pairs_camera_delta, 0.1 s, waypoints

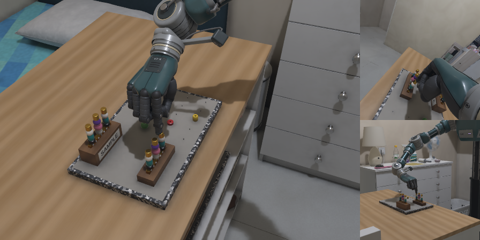R -42 16 686, -2 94 35, -41 31 -86, 0, tips 21 44 81, 17 48 125, 6 43 74, -10 40 67, -23 39 60. Base. Camera 571, -1 -73 -68

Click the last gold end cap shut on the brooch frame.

position x=+5 y=+13 z=+12 rotation rx=+0.7 ry=+1.2 rz=+0.0 thumb thumb_x=+0 thumb_y=+0 thumb_z=+1 index index_x=+0 index_y=+1 index_z=+1 middle middle_x=+0 middle_y=+0 middle_z=+1 ring ring_x=+0 ring_y=+0 ring_z=+0 little little_x=+0 little_y=+0 little_z=+1 | base forward=+0 left=-1 turn_left=+0.0
